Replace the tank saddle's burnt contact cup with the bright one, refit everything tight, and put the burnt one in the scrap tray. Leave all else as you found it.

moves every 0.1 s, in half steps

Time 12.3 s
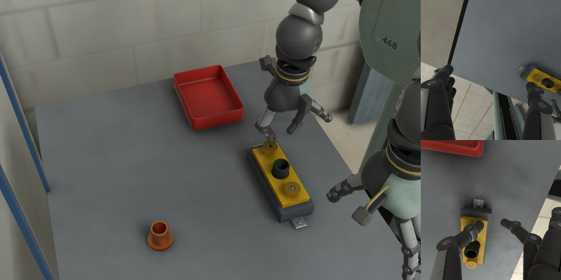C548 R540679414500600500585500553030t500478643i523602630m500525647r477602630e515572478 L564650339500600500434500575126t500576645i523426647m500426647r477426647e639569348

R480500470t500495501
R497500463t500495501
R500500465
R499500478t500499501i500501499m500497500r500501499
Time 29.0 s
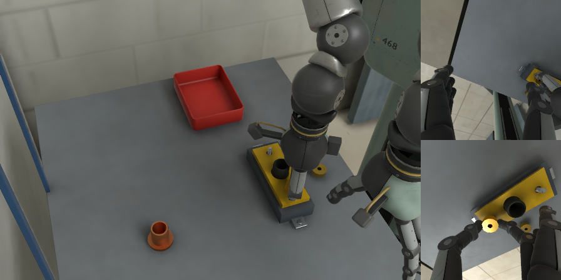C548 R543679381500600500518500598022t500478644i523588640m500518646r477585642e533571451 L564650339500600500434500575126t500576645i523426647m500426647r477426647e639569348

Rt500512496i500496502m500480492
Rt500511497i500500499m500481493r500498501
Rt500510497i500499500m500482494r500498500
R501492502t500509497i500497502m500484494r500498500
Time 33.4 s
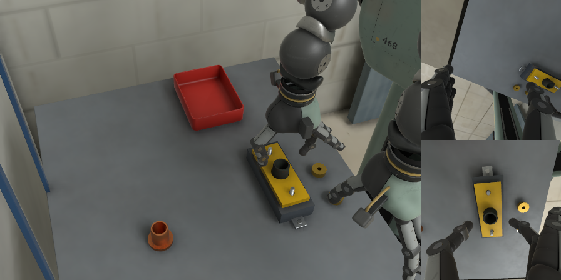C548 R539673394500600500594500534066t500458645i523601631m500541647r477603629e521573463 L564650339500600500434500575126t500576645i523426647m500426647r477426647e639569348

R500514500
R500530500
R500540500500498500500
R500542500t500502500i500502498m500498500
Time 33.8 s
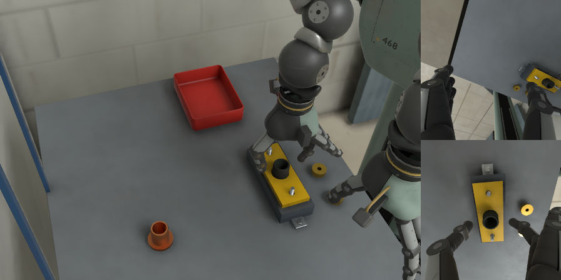C548 R538678393500600501594500535066t500458645i523601631m500541647r477603629e520575461 L564650339500600500434500575126t500576645i523426647m500426647r477426647e639569348

R501536502t500505500m500495500
R501524502e497510490
R501512502t500505500m500495500
Rt500505500m500495500
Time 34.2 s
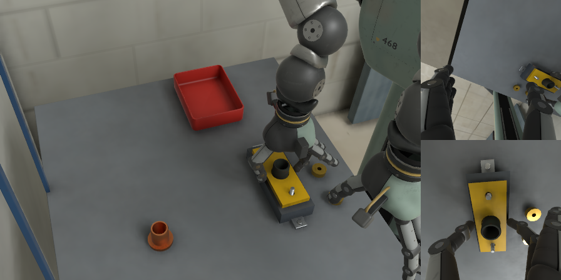C548 R538684393500600501594500535058t500461645i523600632m500537647r477603629e519578459 L564650339500600500434500575126t500576645i523426647m500426647r477426647e639569348

Rt500505500m500495500
Rt500501500
Rt500507499i500502498m500489498r500498501
Rt500514497i500499501m500478494r500495504
R501496502t500520495i500495504m500470490r500494505
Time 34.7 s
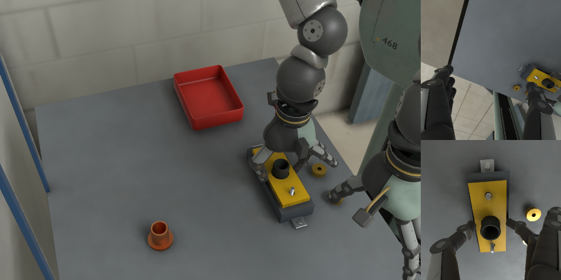C548 R539684393500600500594500535052t500464645i523599632m500534647r477601631e519578459 L564650339500600500434500575126t500576645i523426647m500426647r477426647e639569348

R499484503i500494505r500494505
R499468503t500520495i500493505m500468490r500494505
R501458502i500494504m500469490r500494505
R498452501r500493505
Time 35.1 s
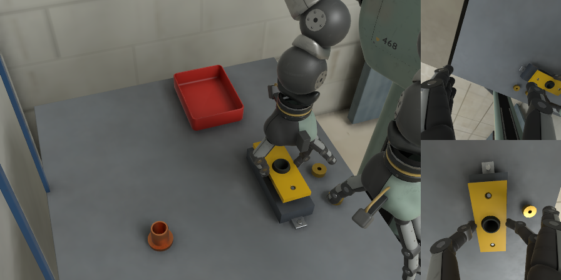C548 R538679393500600500594500535050t500465645i523591638m500533646r477594636e520576461 L564650339500600500434500575126t500576645i523426647m500426647r477426647e639569348

R485450497i500494503r500493504
R466456490i500494504r500496503
R441480479i500493504r500495503e505498497
R417506469i500494503r500494503e499512482
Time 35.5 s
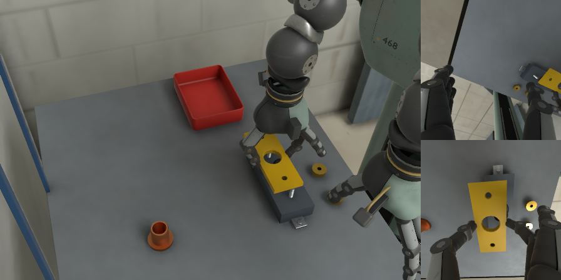C548 R531671390500600500594500535050t500465645i523585642m500533646r477588640e521573463 L564650339500600500434500575126t500576645i523426647m500426647r477426647e639569348

R406520467i500497501r500498501e496524473
R406522467i500497501r500498501e495528468
R411524466i500497501r500497501e489540465
R420526470e482550464
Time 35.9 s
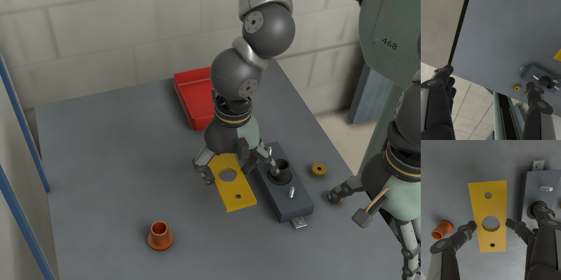C548 R512675384500600501594500535050t500465645i523581644m500533646r477585642e520579456 L564650339500600500434500575126t500576645i523426647m500426647r477426647e639569348

R442540480498502501500e476556470
R465552488i500498501r500496502e477554476
R485552497
R497542502
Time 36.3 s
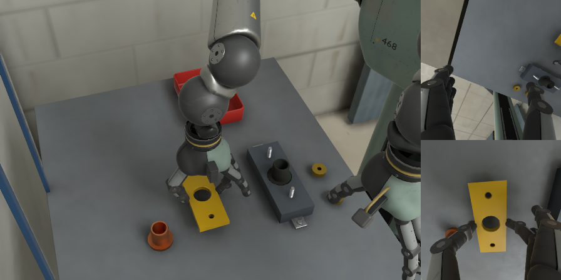C548 R501685380500600500594500534050t500465645i523578645m500533646r477580644e515589452 L564650339500600500434500575126t500576645i523426647m500426647r477426647e639569348

R501530502
R501520502
R501510502
R501504502t500515497m500477494
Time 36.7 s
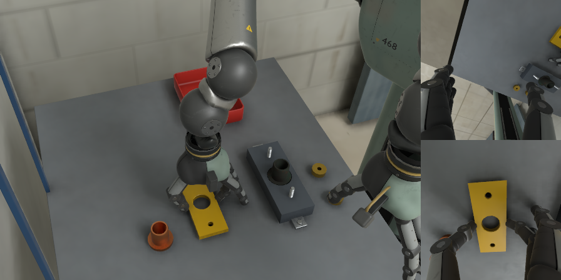C548 R501692380500600500594500534050t500465645i523577645m500533646r477578645e513592451 L564650339500600500434500575126t500576645i523426647m500426647r477426647e639569348

Rt500505499m500492499
Rt500499500m500500501
Rm500501500
R504502502m500501500
Rt500500499m500502500
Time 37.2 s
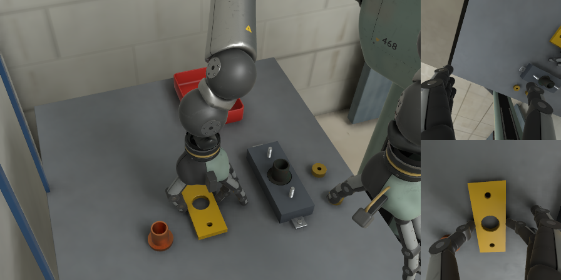C548 R501692380500600500594500534053t500463645i523577645m500533646r477578645e513592451 L564650339500600500434500575126t500576645i523426647m500426647r477426647e639569348

Rt500498500m500504501
Rt500494500i500508496m500509501r500508496
Rt500494500i500516491m500510500r500514492
R501500502i500517490m500511500r500514492
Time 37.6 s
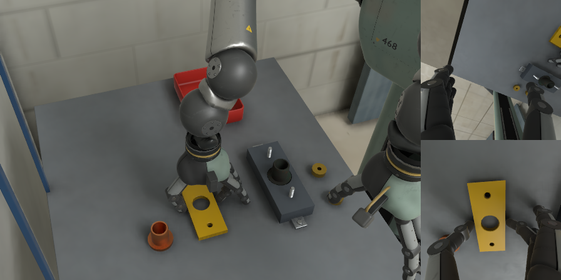C548 R501692380500600500594500534060t500459645i523584642m500537646r477583643e513592451 L564650339500600500434500575126t500576645i523426647m500426647r477426647e639569348

R501498502t500498500i500516490m500510500r500513491
R502488503i500511492m500507501r500512491
R502474503t500501500i500508494r500510492
R502458503m500498500
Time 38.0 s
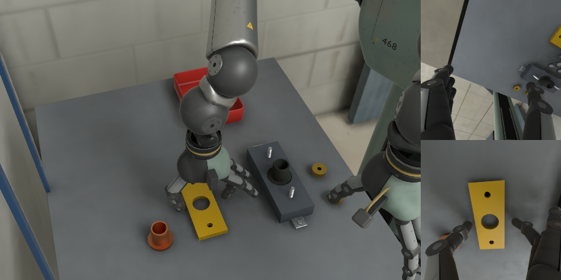C548 R501690380500600500594500534072t500456645i523600632m500546647r477598632e514591451 L564650339500600500434500575126t500576645i523426647m500426647r477426647e639569348

R502446503i500503497m500499500r500504497
R519440510t500504500i500501499m500495500
R542440517t500508500m500493500
R564456527t500511500m500490500
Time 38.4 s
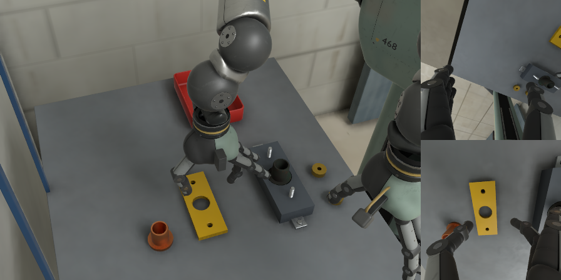C548 R505677381500600500594500534066t500459645i523601631m500543647r477602629e516584455 L564650339500600500434500575126t500576645i523426647m500426647r477426647e639569348

R581474536t500510500m500489500
R586486536t500505500m500490500e500480521
R582490533t500504500m500495500e505482516
R573492529t500501500m500499500
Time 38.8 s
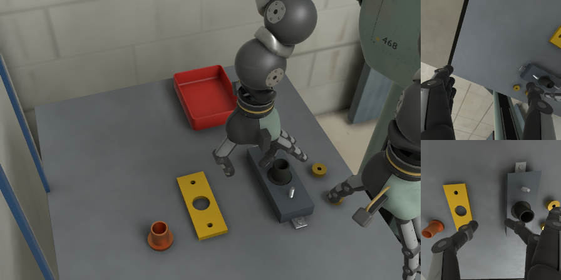C548 R523673388499600500594501534047t500467645i523601631m500531647r477602629e516579461 L564650339500600500434500575126t500576645i523426647m500426647r477426647e639569348

R563492525t500507499i500501499m500491498r500498502
R553492523t500501500i500502498m500498500r500501500
R544494520t500507499i500501499m500489498r500498501
R534494515t500499501i500503497m500502501r500501499
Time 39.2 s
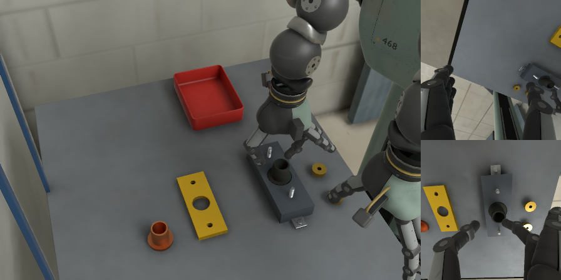C548 R535672392499600500594501534038t500471645i523600632m500527646r477602630e517578463 L564650339500600500434500575126t500576645i523426647m500426647r477426647e639569348

R525496511
R513498506t500497500
Rt500498500i500504497
hold
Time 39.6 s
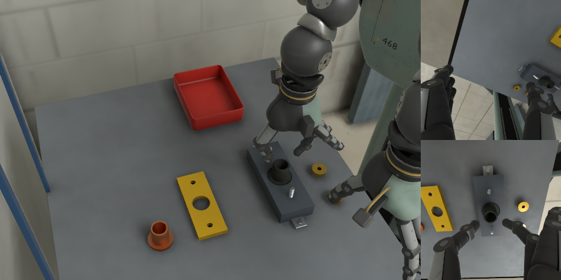C548 R539671393500600500594500534041t500470645i523601631m500529647r477601631e517577463 L564650339500600500434500575126t500576645i523426647m500426647r477426647e639569348

Ri500503498
R502500503
R501508502
R501518502i500499501
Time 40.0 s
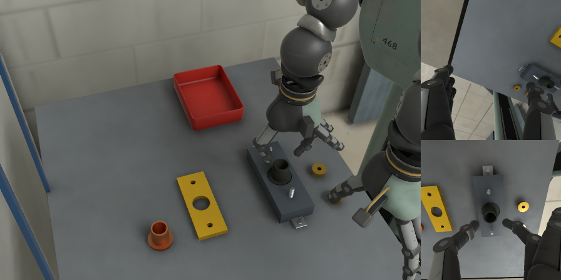C548 R539672393500600500594500534042t500470645i523603629m500529647r477601631e517578463 L564650339500600500434500575126t500576645i523426647m500426647r477426647e639569348

R498528501
R498532501t500501500m500499500
R501526502t500505500m500495500
R501520502
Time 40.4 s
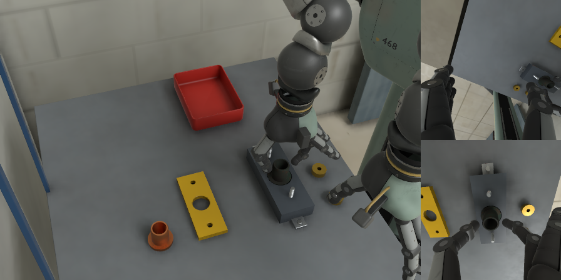C548 R538679393500600500594500534040t500470645i523602629m500528647r477601631e515581461 L564650339500600500434500575126t500576645i523426647m500426647r477426647e639569348

R501510502t500505500m500495500
Rt500505500m500495500
Rt500505500m500495500
Rt500501499m500497499
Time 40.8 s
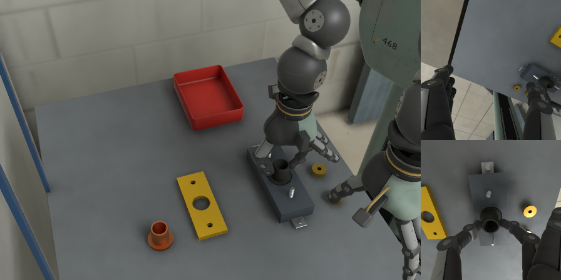C548 R538680393500600500594500534029t500475645i523602629m500522647r477601631e515582460 L564650339500600500434500575126t500576645i523426647m500426647r477426647e639569348

Rt500507498i500498501m500489496r500499500
Rt500513495i500495504m500480492r500497503
Rt500516494i500494505m500476490r500494505
R501488502i500494505m500477491r500494505
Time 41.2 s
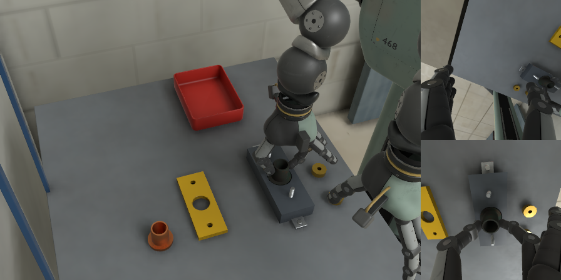C548 R538680393500600500594500534026t500477644i523598633m500521646r477597634e515582460 L564650339500600500434500575126t500576645i523426647m500426647r477426647e639569348

R500472504t500516495i500494505r500493505e508482507
R498454508t500514496i500494505m500479492r500494504e510474517
R491440517t500515495i500493505m500478491r500496503e507472528
R476450542i500494504m500477491e494478550
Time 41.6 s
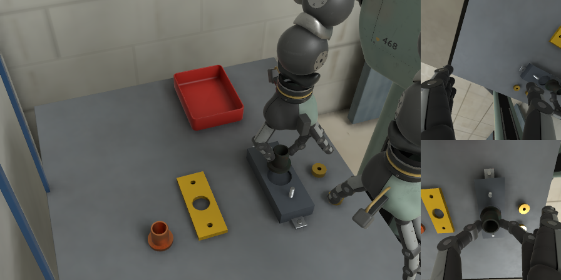C548 R537670396500600500594500534026t500477644i523591639m500521646r477587641e516577464 L564650339500600500434500575126t500576645i523426647m500426647r477426647e639569348

R458470566i500497502e479488570
R448488581i500497502r500501499e470500580
R445494585e470506584
R445498585e473508585
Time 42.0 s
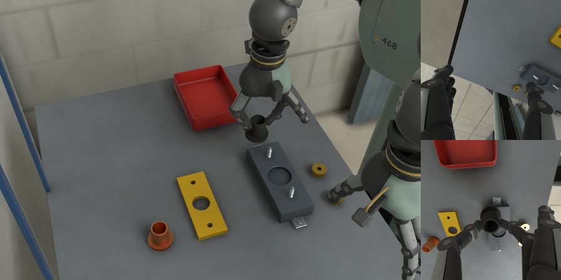C548 R526668413500600499594500534026t500477644i523587641m500521646r477588640e511576482 L564650339500600500434500575126t500576645i523426647m500426647r477426647e639569348

R445496585r500498501e479510587
R447496584r500496502e484514583
R447496584e488518583
R448498581r500496502e492520581
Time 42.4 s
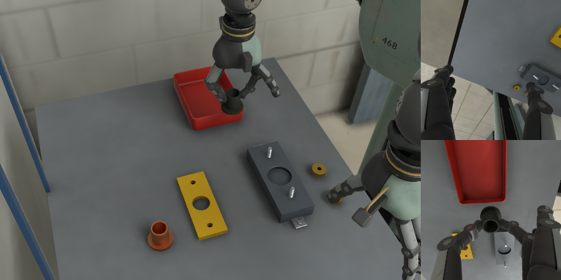C548 R514668432500600499594500534026t500477644i523587642m500521646r477585642e507579503 L564650339500600500434500575126t500576645i523426647m500426647r477426647e639569348

R450498578r500496502e495522575
R455498570e498522564
R462496562r500496502e505514553
R471500549e512502540
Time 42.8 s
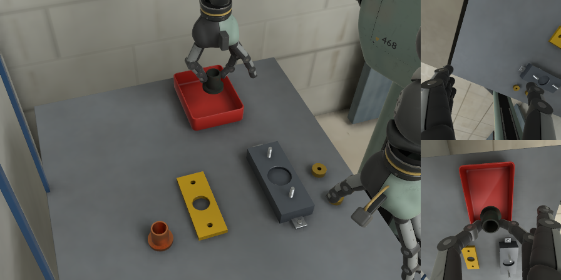C548 R504668447500600499594500534026t500477644i523587642m500521646r477581644e507584519 L564650339501600500434500575126t500576645i523426647m500426647r477426647e639569348

R478506538e510502529
R485510525
R492512514
R499508505
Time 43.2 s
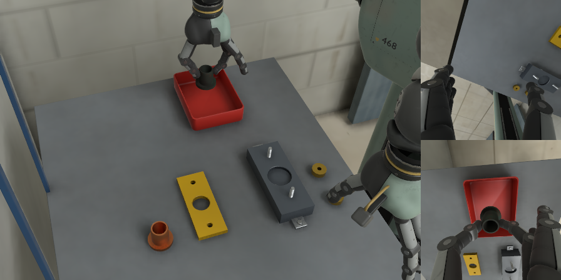C548 R501671451500600499594500534026t500477644i523587642m500521646r477580645e508586525 L564650339501600500434500575126t500576645i523426647m500426647r477426647e639569348

hold
hold
hold
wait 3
R504496500
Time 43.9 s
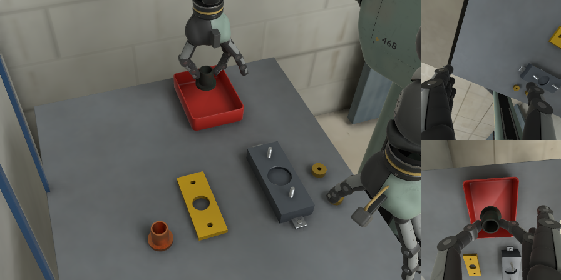C548 R501672451500600500594500534026t500477644i523587642m500521646r477580645e508586524 L564650339501600500434500575126t500576645i523426647m500426647r477426647e639569348

hold
hold
hold
R503506501
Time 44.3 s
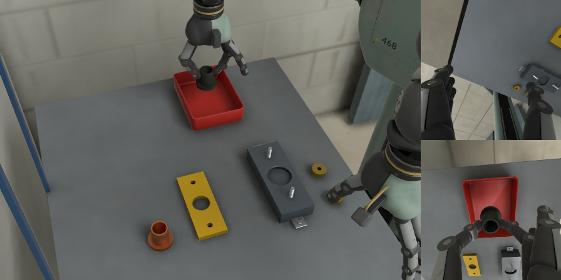C548 R502672451500600500594500534026t500477644i523587642m500521646r477580645e508586524 L564650339501600500434500575126t500576645i523426647m500426647r477426647e639569348

R504518500
R506532499
R506538499
R505536501
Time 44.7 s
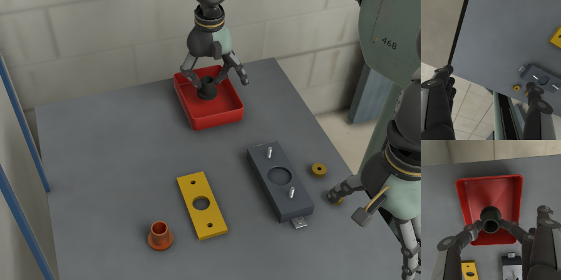C548 R502680451500600500594500534026t500477644i523587642m500521646r477580645e506589523 L564650339501600500434500575126t500576645i523426647m500426647r477426647e639569348

R504530502
R503522501
R503514501
R503506501
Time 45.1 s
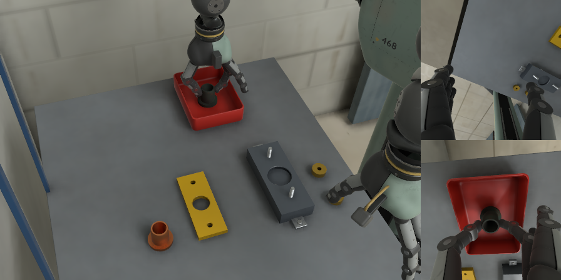C548 R502685451500600500594500534026t500477644i523587642m500521646r477580645e504592523 L564650339501600500434500575126t500576645i523426647m500426647r477426647e639569348

R502504499t500512496m500483494r500499500
Rt500504499m500494499e500492493
Rt500499500m500501500r500501500
Rr500501500
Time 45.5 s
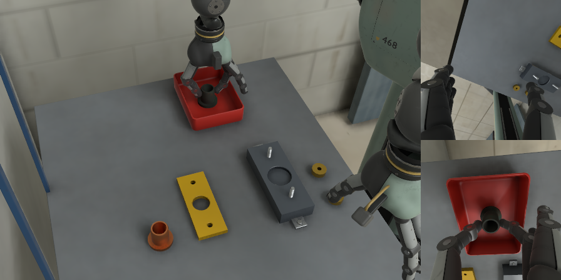C548 R502685451500600500594500534029t500476645i523587642m500522646r477580645e504591522 L564650339500600500434500575126t500576645i523426647m500426647r477426647e639569348

Rt500499500
Rt500499500m500501500
Rt500497500m500502500
Rt500493500i500505496m500506500r500507496
Ri500508494r500513493
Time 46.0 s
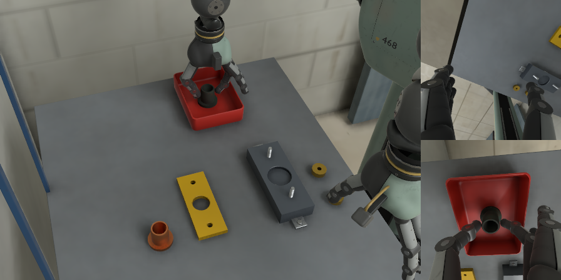C548 R502685451500600500594500534034t500473645i523587641m500525646r477581644e504591522 L564650339501600500434500575126t500576645i523426647m500426647r477426647e639569348

R503496501t500496500i500512491r500517489
R503494501i500511491r500515489
R503482501i500509493r500509493
R501470502r500507494
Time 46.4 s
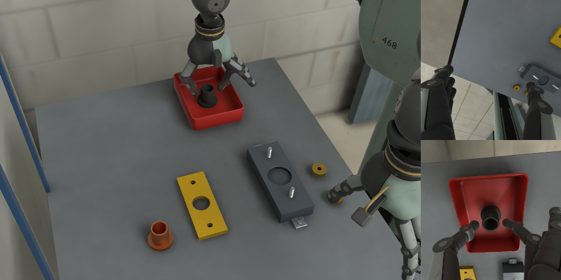C548 R502684451500600500594500534042t500469645i523599632m500529646r477598633e505590523 L564650339501600500434500575126t500576645i523426647m500426647r477426647e639569348

R503460501
R503452501i500501499
R503456501
R503466501r500501499
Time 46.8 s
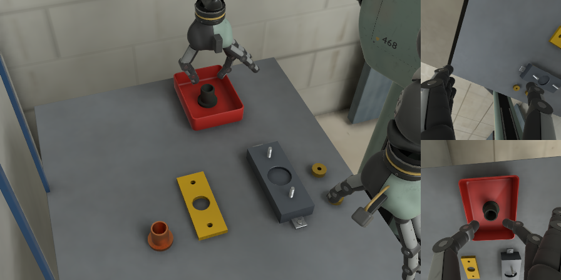C548 R502674451500600500594500534042t500469645i523602629m500529646r477602630e507587524 L564650339500600500434500575126t500576645i523426647m500426647r477426647e639569348

R503480501
hold
hold
R503498501
hold
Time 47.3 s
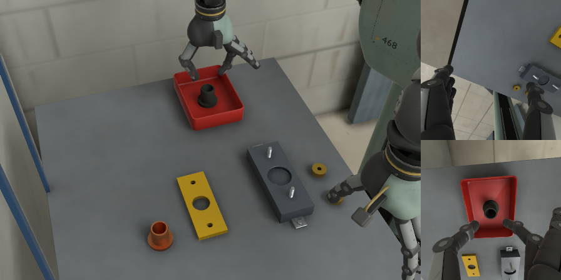C548 R502672451500600500594500534042t500469645i523603629m500529646r477602629e507587524 L564650339501600500434500575126t500576645i523426647m500426647r477426647e639569348

B507500504
B520500510
B531500515
B533500515
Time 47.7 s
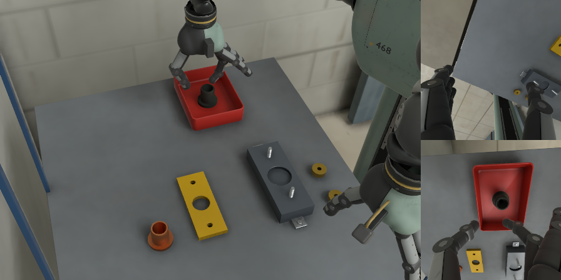C548 R496672441500600500593500537042t500469645i523603629m500529646r477602629e500587516 L561650331500600500432500573126t500576645i523426647m500426647r477426647e636569343

B526500512
B513500506
hold
hold
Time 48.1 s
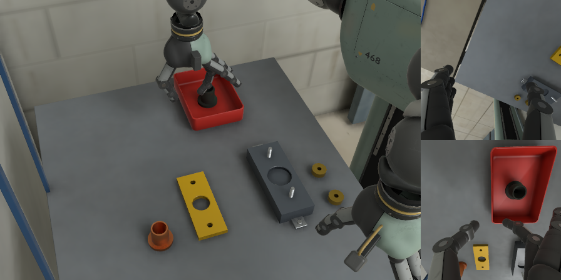C548 R493672435500600500592500539042t500469645i523603629m500529646r477602629e494587509 L559650327500600500430500572126t500576645i523426647m500426647r477426647e634568339

hold
hold
hold
hold
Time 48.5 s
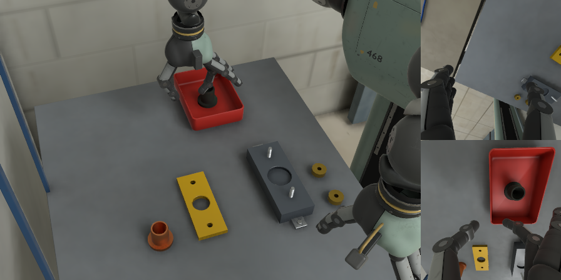C548 R492672435500600500592500539042t500469645i523603629m500529646r477602629e494587509 L559651326501600500430500572126t500576645i523426647m500426647r477426647e634569339

R504496502
hold
hold
R500500484
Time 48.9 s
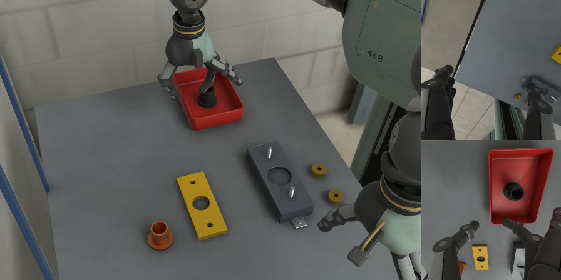C548 R493672436500600500592500539042t500469645i523603629m500529646r477602629e494587509 L560650327500600500430500572126t500576645i523426647m500426647r477426647e634569339

R499502466
R496502445
R494502427
R494504411
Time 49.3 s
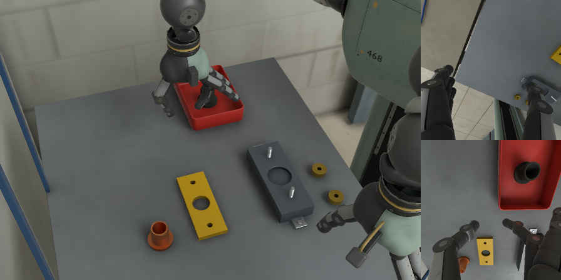C548 R491673424500600500592500539042t500469645i523603629m500529646r477602629e493584497 L559650326501600500430500572126t500576645i523426647m500426647r477426647e634569339

R493506400e503484394
R492504396e508488391
R491504394e513498391
R491506394e516506393
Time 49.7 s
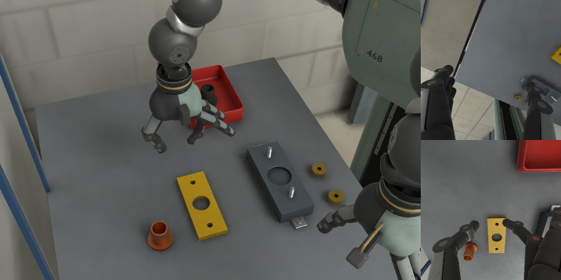C548 R488675398500600501592499539042t500469645i523603629m500529646r477602629e494581473 L559650326501600500430500572126t500576645i523426647m500426647r477426647e634569339

R491506397e522510395
R492504398
R492504403
R493504412
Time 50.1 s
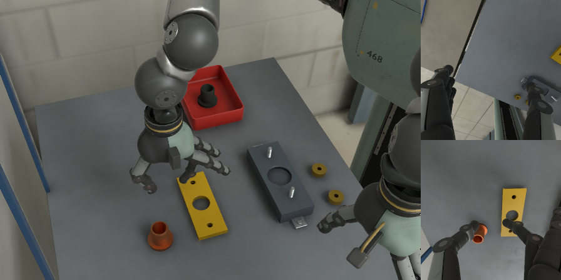C548 R485676376500600500592500539042t500469645i523603629m500529646r477602629e499584451 L559650326500600500430500572126t500576645i523426647m500426647r477426647e634569339

R492504423
R493502437
R496502449
R498500464
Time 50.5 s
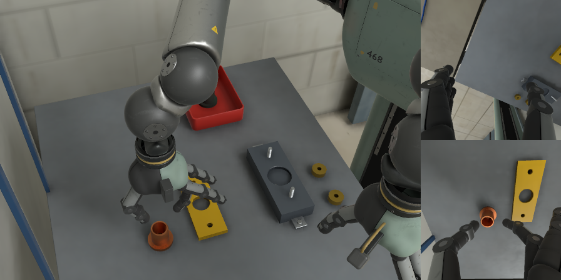C548 R484677363500600500592500539042t500469645i523603629m500529646r477602629e506588436 L559650326500600500430500572126t500576645i523426647m500426647r477426647e634569339

R499500478
R498498489
hold
hold
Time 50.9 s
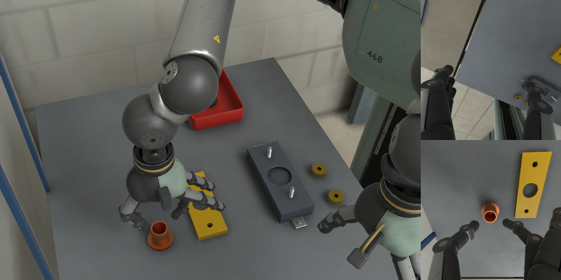C548 R483677360500600500592500539042t500469645i523603629m500529646r477602629e508590432 L560650326500600500430500572126t500576645i523426647m500426647r477426647e634569339

hold
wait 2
R500500504
hold
hold
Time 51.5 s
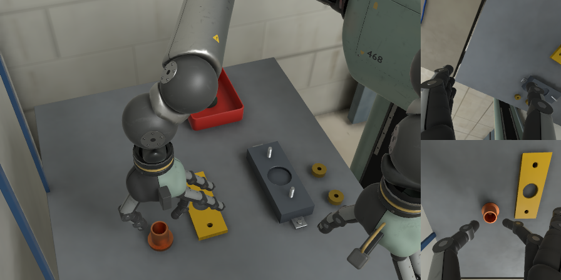C548 R483677360500600500592500539042t500469645i523603629m500529646r477602629e508590432 L560650326500600500430500572126t500576645i523426647m500426647r477426647e634569339

hold
R501510502
R500522500
R498530501
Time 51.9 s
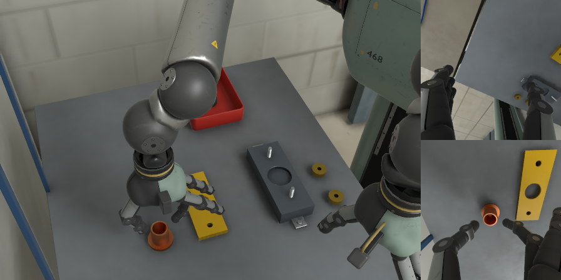C548 R483680360500600500592500539042t500469645i523603629m500529646r477602629e507591432 L560650326500600500430500572126t500576645i523426647m500426647r477426647e634569339

R498530501t500501500m500499500
R501526502t500505500m500495500
R502518503t500508500m500492500
Rt500501500m500498500
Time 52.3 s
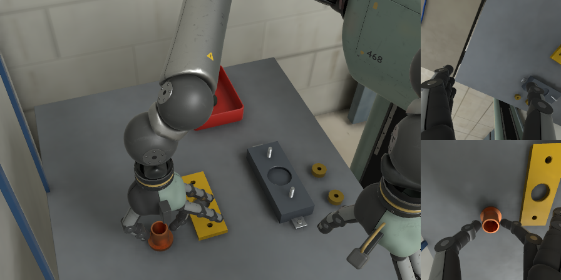C548 R483686360500600500592500539033t500474645i523603629m500524646r477602629e506594431 L559650326500600500430500572126t500576645i523426647m500426647r477426647e634569339

Rt500506499i500497502m500491498r500497502
Rt500501500i500501500m500499500r500501500
Rt500504500m500496500
Rt500501500i500502499m500498500r500501499
Rt500507498i500497503m500488496r500496504
R501496502t500513496i500494505m500480492r500494505
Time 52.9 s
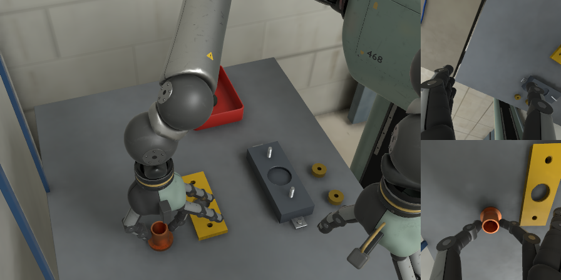C548 R483686360500600500592500539029t500476645i523603629m500522646r477602629e506594431 L560650326500600500430500572126t500576645i523426647m500426647r477426647e634569339

R502484503t500515495i500494505m500477491r500494505
R506468506t500516495i500494505m500477491r500494505
R523454516i500494505r500494505
R546448531500502500500i500494505r500493505
